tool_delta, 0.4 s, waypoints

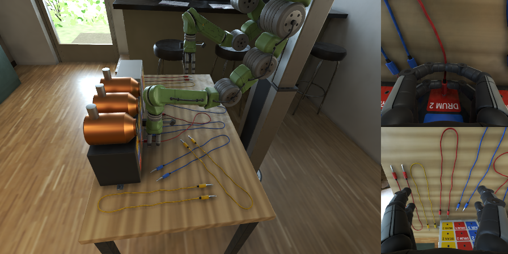R 18 485 1096, 0 100 0, 13 0 -99, 126, tips 18 -74 147, 18 74 147, -18 74 147, -18 -74 147. L -131 651 623, -10 99 -1, 15 1 -99, 0, tips 19 7 130, 18 -4 130, -18 -11 129, -18 12 129. Base. Camera 672, 4 66 75, 100 -6 0

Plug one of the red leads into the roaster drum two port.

R502500499 L488499502499500501501t500480483i500531472m500528477r500470477 B499500500
